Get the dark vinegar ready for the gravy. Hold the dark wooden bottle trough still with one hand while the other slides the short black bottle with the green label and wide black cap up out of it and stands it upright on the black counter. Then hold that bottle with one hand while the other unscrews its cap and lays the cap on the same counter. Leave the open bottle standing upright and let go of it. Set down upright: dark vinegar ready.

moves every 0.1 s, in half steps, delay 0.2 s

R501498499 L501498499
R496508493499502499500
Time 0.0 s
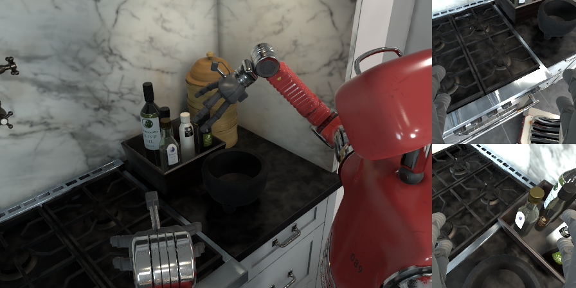C533 R485643520423564504502497600126t518426647i518574647m482574647r482426647e584665527 L470637384481564575597502523126t518574647i518426647m482426647r482574647e497657284

R485524481499506496500
R472546469496512493500
R458562460495518491500
R451564463494522487500
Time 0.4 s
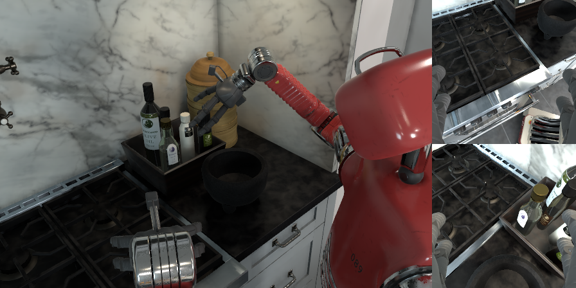C533 R483646518425566506505497600126t518426647i518574647m482574647r482426647e584665528 L470637384481564575597502523126t518574647i518426647m482426647r482574647e497657284

R446554473491526484500
R453536486492524485500
R462524494493520490500
R470518497495516491500
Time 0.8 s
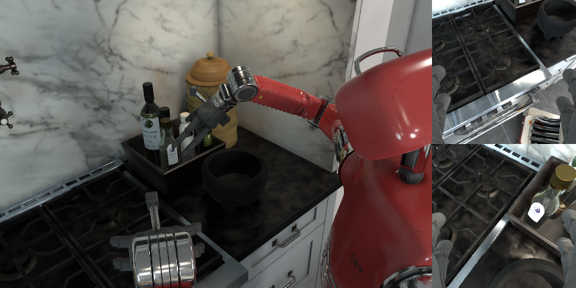C533 R474658512432572513519501598126t518426647i518574647m482574647r482426647e580655532 L470637384481564575597502523126t518574647i518426647m482426647r482574647e497657284

R473516500495514491500
R474516502495514491500e476342497
R467518500495516491500e453344481
R462522497493518490500e434376471
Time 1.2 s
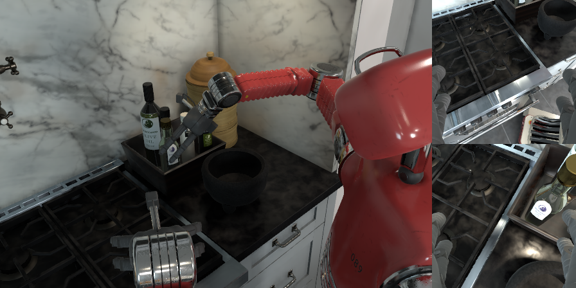C533 R466664511441578519533503594126t518426647i518574647m482574647r482426647e575630535 L470637384481564575597502523126t518574647i518426647m482426647r482574647e497657284

R456524496494520487500
R450530499492524485500 L501498501
R444536497491528484500
R439538495490530482500
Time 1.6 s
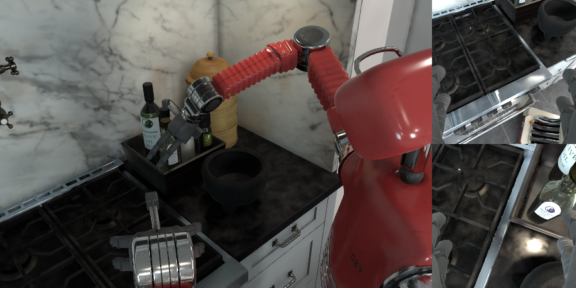C533 R458670511451584523547503588126t518426647i518574647m482574647r482426647e563602530 L470637384481564575597502523126t518574647i518426647m482426647r482574647e497657284

R442536496491528484500
R449532497492524485500
R460524498493520490500
R470516500495516491500
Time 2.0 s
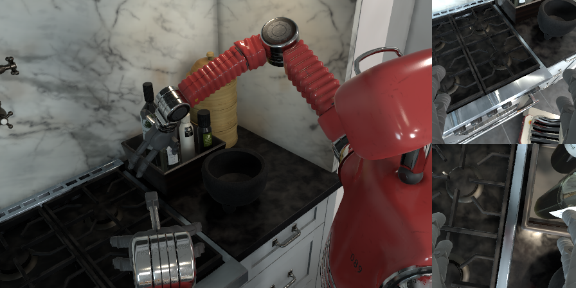C533 R446678511467591526564501577126t518426647i518574647m482574647r482426647e540593519 L470637384481564575597502523126t518574647i518426647m482426647r482574647e497657284

R483510499497510494500
R492504500
hold
hold
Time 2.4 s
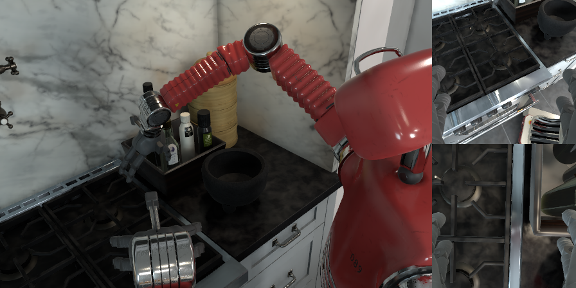C533 R441682510475593526572499570126t518426647i518574647m482574647r482426647e529594512 L470637384481564575597502523126t518574647i518426647m482426647r482574647e497657284

hold
R503496500
hold
R506494500
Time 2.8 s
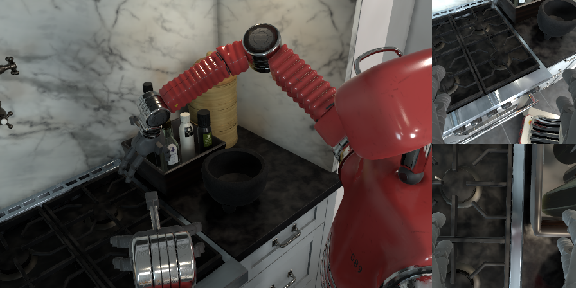C533 R440682510475593526571500570126t518426647i518574647m482574647r482426647e528594512 L470637384481564575597502522126t518574647i518426647m482426647r482574647e497657284

hold
R503494500
hold
hold
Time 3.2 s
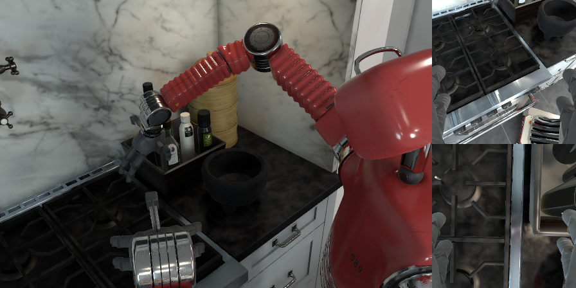C533 R441682510475593526571500570126t518426647i518574647m482574647r482426647e529594512 L470637384481564575597502522126t518574647i518426647m482426647r482574647e497657284

R499510501
R495526507
R491542511
R488550514
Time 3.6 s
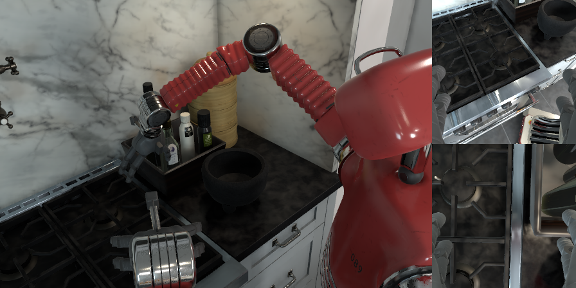C533 R440682511475593526571500570126t518426647i518574647m482574647r482426647e529594512 L470637384481564575597502522126t518574647i518426647m482426647r482574647e497657284

R488548514
R491542514
R494530508
R496520504
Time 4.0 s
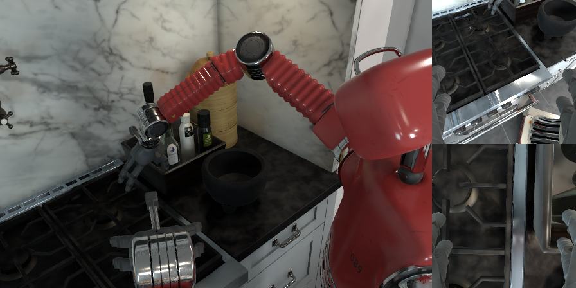C533 R438693513475593526571500570126t518426647i518574647m482574647r482426647e524599511 L470637384481564575597502523126t518574647i518426647m482426647r482574647e497657284

R499510496
R502502487
R507498478e500500500
R507498469
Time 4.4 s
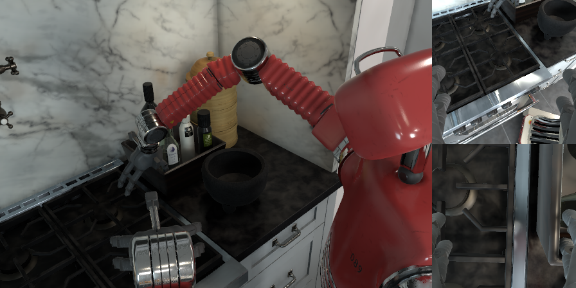C533 R436698514475593526571499570126t518426647i518574647m482575646r482426647e522602510 L470637384481564575597502523126t518574647i518426647m482426647r482574647e497657284

R511498461m500496502
R509496454i500497501
R509496454i500495502m500491504
R507496454i500493503m500489505
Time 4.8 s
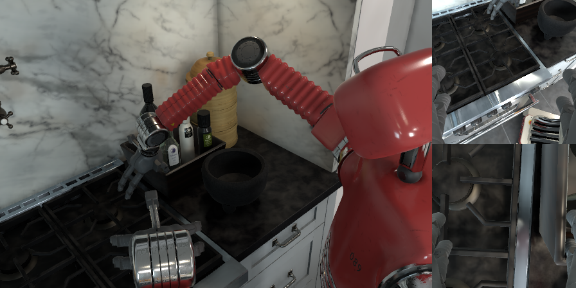C533 R437698511475593526570499572126t518426647i518578645m482580644r482426647e522601510 L470637384481564575597502522126t518574647i518426647m482426647r482574647e497657284

R505496458i500492503m500487505
R505496461i500491504m500485506
R502496466i500490504m500483506
R501496472i500490504m500483506
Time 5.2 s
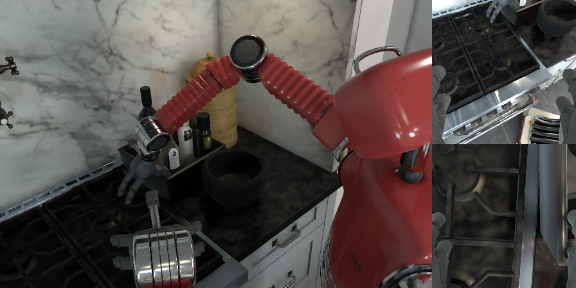C533 R438698505475593526569498572126t518426647i518579645m482582643r482426647e520600508 L470637384481564575597502522126t518574647i518426647m482426647r482574647e497657284

R501496477m500482507
Ri500490504m500482507
Ri500490504m500481507
Ri500490504m500480507
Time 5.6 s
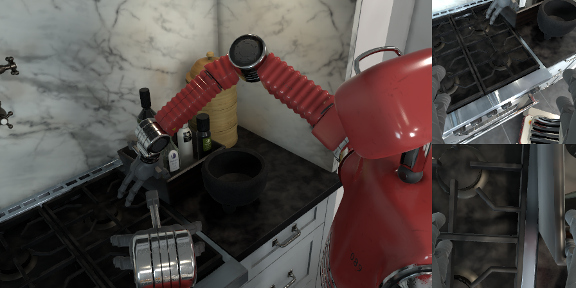C533 R438698503475593526570498572126t518426647i518576646m482579644r482426647e520599507 L470637384481564575597502522126t518574647i518426647m482426647r482574647e497657284

R498494483i500490504m500479507 L500498500
R498488491i500490503m500479507 L495498518504498502500
R501476499t500502500i500494502m500487505r500501500 L489498542508498503500
R523454496497506503500t500505500i500499500m500496502r500505500 L484498571511496503500
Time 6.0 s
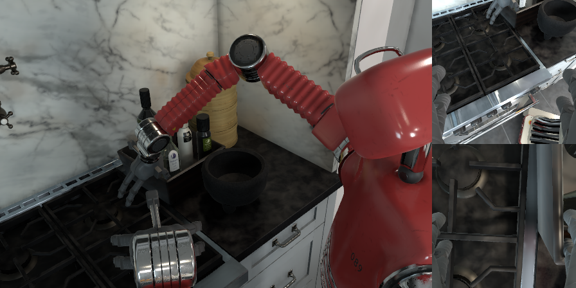C533 R439698503475593527570498572126t518426647i518575647m482577645r482426647e520599507 L470637385481564575597502523126t518574647i518426647m482426647r482574647e497657284

R547434487t500508500i500502499m500499500r500508500 L480498591515496505500
R570426480t500510500i500504499m500502499r500510500 L481498601518494505500
R585424477t500510500r500511500e575462532 L482498602518494505500
R587426483t500508500r500511500 L479498602518494505500
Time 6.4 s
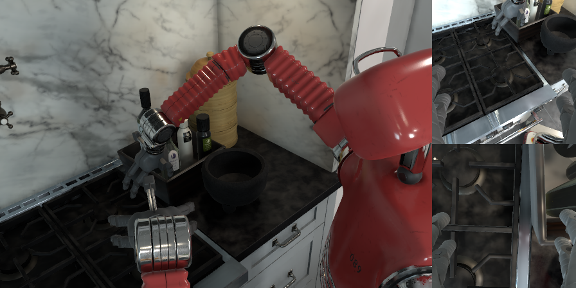C533 R445688501475593526571500571124t518433647i518572647m482572648r482433647e526594510 L466637401478556580597503525126t518574647i518426647m482426647r482574647e493659294

R585428499t500506500r500511500 L476500602518494505500
R578430524501510499500t500504500r500511500 L475500601517494507500e495524578
R574432549503520500500t500504500r500511500 L475500601517494507500e499524582
R563442573503526500500t500503500r500511500 L474502602518494505500
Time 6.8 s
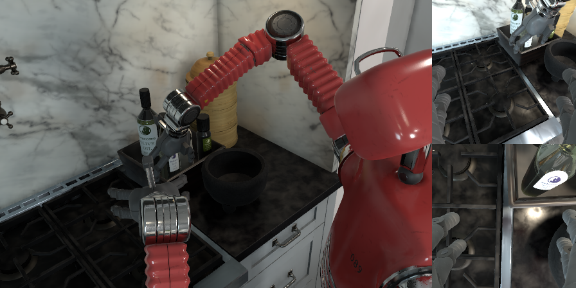C533 R462674499474593526572500570116t518443647i518574647m482573647r482446647e543588517 L461637422473545585596502529126t518574647i518426647m482426647r482574647e490663309

R554450586503526500500t500503500r500511500 L474506602518494505500
R546456593504526502500t500503500r500504500 L471508602517494507500
R545456594506526500500t500503500r500505500 L471506599517494507500
R546456596506526500500t500503500e553534523 L469506598518494505500
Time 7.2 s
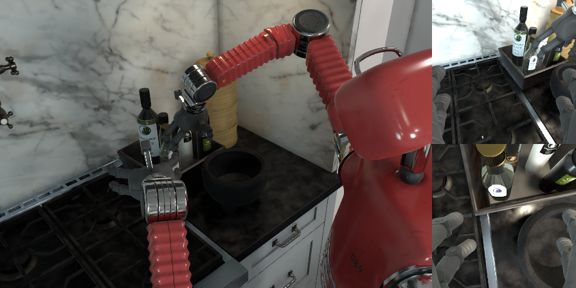C533 R474663514478592531582500557112t518447647i518574647m482573647r482458647e560590524 L455638443468534589594502533126t518574647i518426647m482426647r482574647e490667326

R546456596504526502500t500503500 L468508599518494505500
R541462587504522502500t500503500 L469510600518494505500e523508585
R534468574503520500500t500503500 L469510600517494507500e527504586
R525474555503516500500t500503500 L471510588515494505500
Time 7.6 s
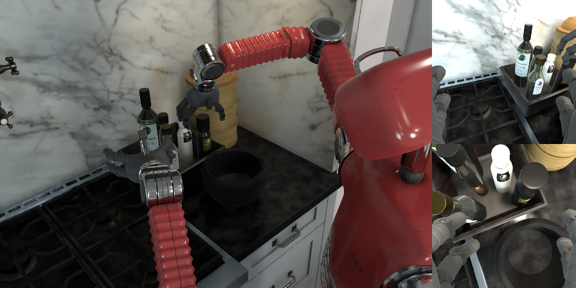C533 R483655534483591537591501541108t518450647i518574647m482573647r482461647e572597529 L448639464464522591593501537126t518574647i518426647m482426647r482574647e492668342

R519480539503512500500 L475506571512496505500
R510488520t500502500 L482504554510496502500e508482541
R505494506 L488502538507496502500e500478524
L493502519504498502500
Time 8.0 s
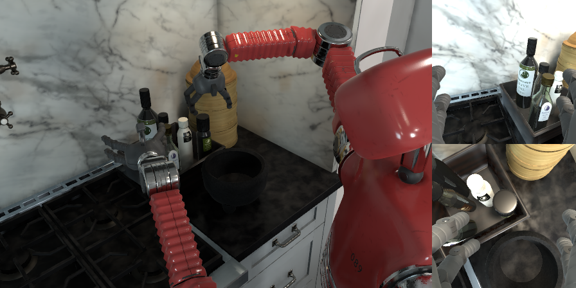C533 R488650544486591540595501532105t518454647i518574647m482573647r482462647e577600531 L443641481461512591592501539126t518574647i518426647m482426647r482574647e496667358

Rt500501500
Rt500501500
hold
Rt500501500
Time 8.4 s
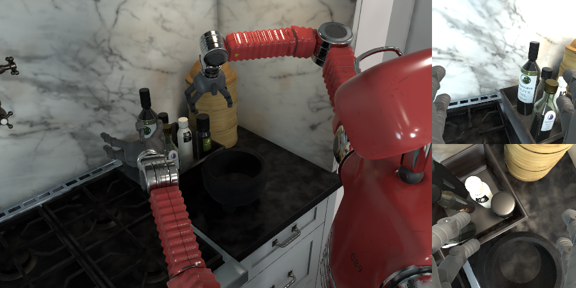C533 R488650545486591540595500532104t518455647i518574647m482573647r482462647e577600531 L441641485460510591592500540126t518574647i518426647m482426647r482574647e496663361

Rt500493500i500493502m500494502r500506499
Rt500505500i500476506m500476506r500522495 L501494499
R500498500t500493500i500498500m500498500r500499500
Rt500498500i500500498m500500498
Rt500499500i500504496m500504496r500488502
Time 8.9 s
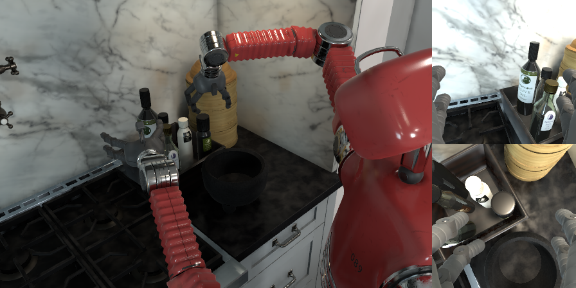C533 R488650545486591540595500532099t518452647i518567649m482567649r482468646e577600531 L441641485460510591592500540126t518574647i518426647m482426647r482574647e496664361

Rt500505499i500495497m500496497
Rt500508500i500492499m500491499
Rt500508500i500491499m500490499
Ri500490500m500489500
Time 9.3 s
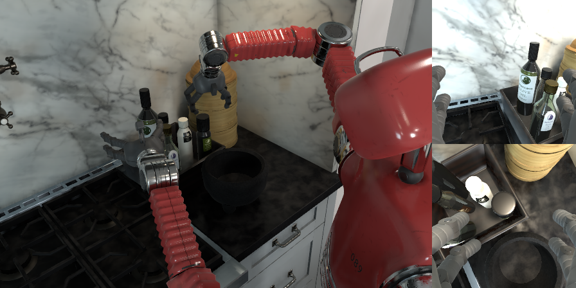C533 R487650545486591540595500532094t518453647i518564647m482563647r482463647e577600531 L441641485460510591592500540126t518574647i518426647m482426647r482574647e496663361

Rt500502500i500489500m500489500
Rt500501500i500488500m500489500
Rt500501500i500488500m500488500
Ri500497500m500496500r500503499
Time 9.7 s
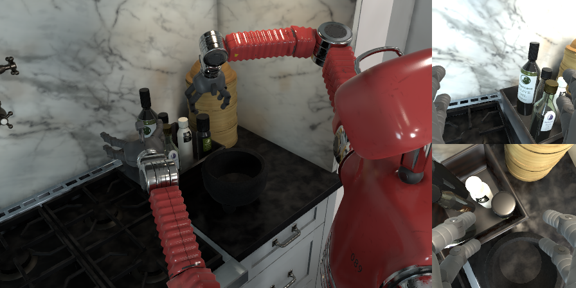C533 R487650545486591540595500532075t518461647i518552647m482551647r482463647e577600531 L441641485460510591592500540126t518574647i518426647m482426647r482574647e496663361

Rt500516497i500479498m500478498r500522496
R501496499t500501500i500499500m500499500r500499500
Ri500497500m500498500e499500499 L503502500e497502497
Rt500495501i500501501m500502501r500491502e500504497 L503508500e494506497
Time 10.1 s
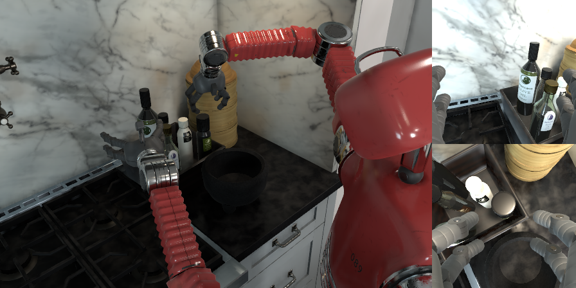C533 R488650545486591540595500532052t518469646i518536646m482535646r482472645e577600531 L441641485460510591592500540126t518574647i518426647m482426647r482574647e496663361

Rt500496500i500501500m500502500r500494500e500508497 L500514500e494512497
Rt500498500e499510496 L500516500e494518497
Rr500498500e499512496 L500520500e494522497
Re499516496 L501526499e494528497
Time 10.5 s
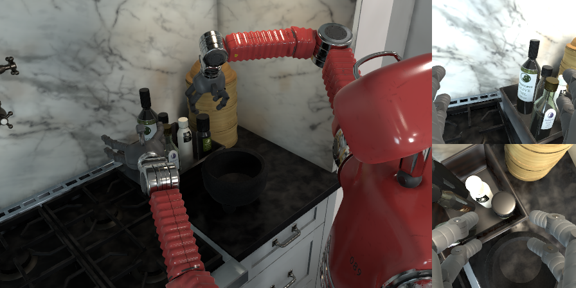C533 R488650544486591540595500532057t518464647i518537647m482536647r482464647e577601530 L441643485460510591592500540126t518574647i518426647m482426647r482574647e496665360

R503494500e499518496 L501528499e494530497
Re499520493 L501534499e494536497
Re498520491 L501536499e496538498
Re496520493 L501540499e496542498
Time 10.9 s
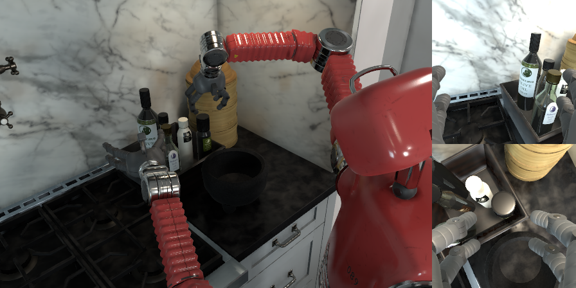C533 R488650545486591540595500532060t518462647i518538647m482538646r482462647e577604529 L441650485460509591592500540126t518574647i518426647m482426647r482574647e495670360

Re496520493 L501540501e496542498
Re496522490 L501542501e496544498
Re496524490 L503544500e494546497
Re495524491 L501544499e494548497
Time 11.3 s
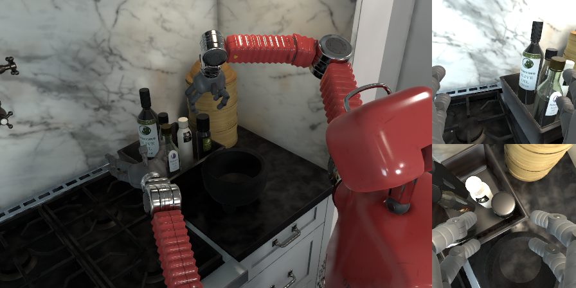C533 R488650545486591540595500532060t518462647i518538647m482538646r482462647e577608528 L441659485460510591592500540126t518574647i518426647m482426647r482574647e494678359

Re493524490 L501542499e496546498
Re493522490 L501540499e496546498
Re495522488 L503540500e494546500
Re493524490 L501540501e494546500
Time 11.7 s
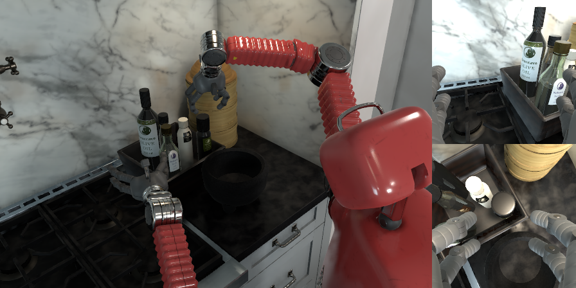C533 R488650545486591540595500532060t518462647i518538647m482538646r482462647e576613526 L441667485460510591592500540126t518574647i518426647m482426647r482574647e493688359

R501498499e493524490 L501538501e494544500
Re493522490 L503532500e494542500
Re493522490 L503528500e492540500
Re493522490 L501526499e492536500
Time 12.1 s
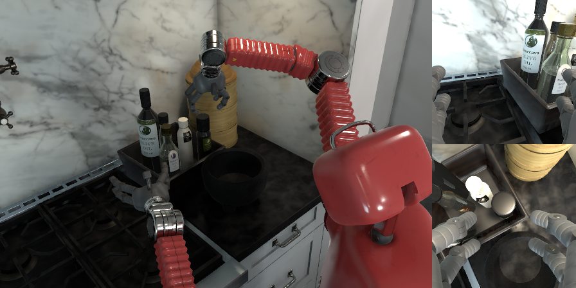C533 R488650544486591540595500532060t518462647i518538647m482538646r482462647e575618524 L441676485460510591592500540126t518574647i518426647m482426647r482574647e491698359

R500498500e493518493 L501522499e494530500
Re495512494 L501516499e496522498
R503500500 L503512500e497516500
L503508500e497512500
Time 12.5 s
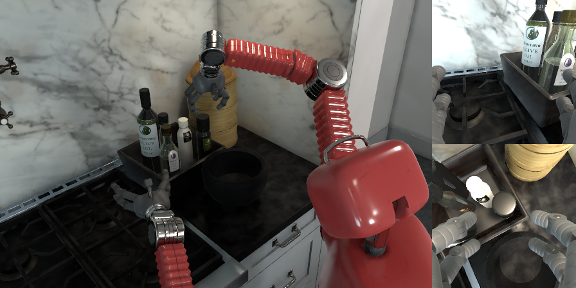C533 R487650545486591540595500532060t518462647i518538647m482538646r482462647e573622522 L441683485460510591592500540126t518574647i518426647m482426647r482574647e490705359

Le499506499
hold
hold
hold
